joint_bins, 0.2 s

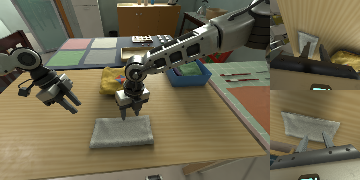R joints 105 17 -118 107 -74 58 60, 357 -13 849, -10 12 -99, 34 -93 -15, 49. L joints 96 59 -105 107 111 -72 -48, 394 200 882, -15 -34 -93, 99 -4 -15, 32. Torso joints 359. Base. Head -6 46. Camera 120 -8 1234, 69 -7 -72, -10 -99 0

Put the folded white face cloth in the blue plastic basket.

136 113 122 129 125 125 167 122 128 139 130 135 125 135 124 73 129 128 128 128 128 128
